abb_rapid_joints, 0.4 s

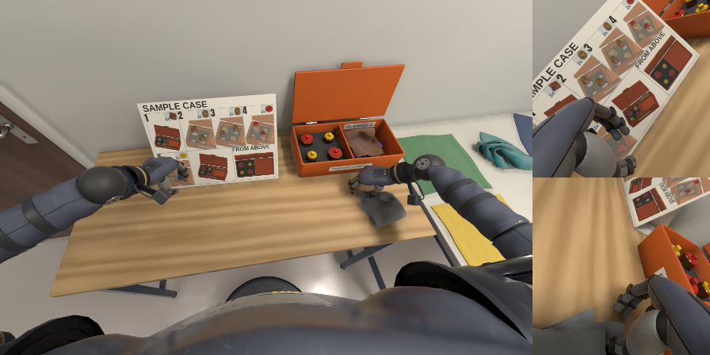R joints -3 58 -13 88 93 -57 -70, 416 -393 866, 0 0 -100, 50 87 0, 30, tips 15 24 124, 23 69 125, 7 69 125, -10 40 66, -21 39 60. L joints 36 65 -59 128 36 -53 41, 455 201 1003, 8 -3 -100, -90 42 -8, 28, tips 15 -25 124, 23 -68 126, 6 -69 125, -10 -40 66, -22 -39 59. Torso joints 830. Base. Head -8 58. Camera 118 -9 1527, 52 -7 -85, -14 -99 0
T_ROB_R: MoveAbsJ [-3.0,58.3,-13.2,88.2,93.3,-56.9,-69.6], vmax, fine, tool0;
T_ROB_R: g_MoveTo 29.6;
T_ROB_R: Set_thumb [14.8,24.3,124.3];
T_ROB_R: Set_index [23.4,68.8,125.5];
T_ROB_R: Set_middle [6.5,69.1,125.2];
T_ROB_R: Set_ring [-10.0,40.1,65.9];
T_ROB_R: Set_little [-21.4,39.0,59.6];
T_ROB_L: MoveAbsJ [36.1,64.9,-58.6,127.7,36.0,-53.5,41.3], vmax, fine, tool0;
T_ROB_L: g_MoveTo 28.1;
T_ROB_L: Set_thumb [15.3,-25.3,124.1];
T_ROB_L: Set_index [23.5,-68.2,125.5];
T_ROB_L: Set_middle [6.4,-68.5,125.4];
T_ROB_L: Set_ring [-9.8,-39.9,66.0];
T_ROB_L: Set_little [-21.7,-39.5,59.1];
Set_torso [829.9];
Set_base [0.0,0.0,0.0];
Set_head [-7.9,58.1];

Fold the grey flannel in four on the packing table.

T_ROB_R: MoveAbsJ [-3.3,58.3,-12.9,87.7,93.9,-57.1,-70.4], vmax, fine, tool0;
T_ROB_R: g_MoveTo 17.5;
T_ROB_R: Set_thumb [14.7,30.7,124.4];
T_ROB_R: Set_index [23.5,60.7,125.6];
T_ROB_R: Set_middle [6.5,62.0,125.3];
T_ROB_R: Set_ring [-10.1,40.2,65.8];
T_ROB_R: Set_little [-21.1,39.1,59.7];
T_ROB_L: MoveAbsJ [36.1,64.8,-58.6,127.7,36.1,-53.5,41.2], vmax, fine, tool0;
T_ROB_L: g_MoveTo 28.3;
T_ROB_L: Set_thumb [15.2,-25.4,124.1];
T_ROB_L: Set_index [23.3,-67.9,124.9];
T_ROB_L: Set_middle [6.0,-68.5,124.9];
T_ROB_L: Set_ring [-9.9,-40.8,65.6];
T_ROB_L: Set_little [-21.3,-39.5,58.6];
Set_base [0.1,0.0,0.0];
